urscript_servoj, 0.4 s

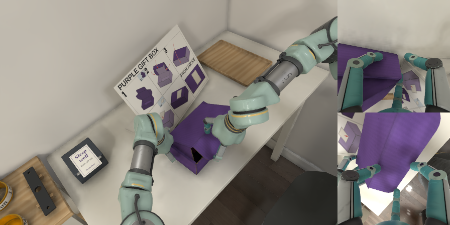R joints 127 11 -104 106 -105 90 65, 466 12 148, 36 0 -93, -93 0 -36, 80, tips 0 -41 146, 43 24 147, -41 34 147. L joints 106 28 -104 78 -97 82 75, 617 121 57, 17 -24 -96, 63 77 -8, 60, tips 0 36 146, 32 -18 146, -42 -5 146. Torso joints 203. Base. Camera 210 345 798, 54 -36 -76, -67 -73 -13
servoj([2.2083, 0.1960, -1.8141, 1.8527, -1.8280, 1.5763, 1.1308]) # right
rq_move(112) # right
set_thumb([0.000, -0.041, 0.146]) # right
set_index([0.043, 0.024, 0.147]) # right
set_middle([-0.041, 0.034, 0.147]) # right
servoj([1.8475, 0.4870, -1.8232, 1.3589, -1.6865, 1.4358, 1.3083]) # left
rq_move(147) # left
set_thumb([0.000, 0.036, 0.146]) # left
set_index([0.032, -0.018, 0.146]) # left
set_middle([-0.042, -0.005, 0.146]) # left
set_torso([0.203])
set_base([0.000, 0.000, 0.0000])

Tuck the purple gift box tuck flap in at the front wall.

servoj([2.1099, 0.1868, -1.8497, 1.7812, -1.8196, 1.5420, 1.0878]) # right
rq_move(91) # right
set_thumb([0.000, -0.065, 0.146]) # right
set_index([0.043, 0.025, 0.147]) # right
set_middle([-0.044, 0.017, 0.146]) # right
servoj([1.8504, 0.4909, -1.8210, 1.3820, -1.6820, 1.4363, 1.3019]) # left
rq_move(169) # left
set_index([0.031, -0.018, 0.146]) # left
set_middle([-0.022, -0.027, 0.144]) # left
set_base([0.000, 0.000, 0.0003])
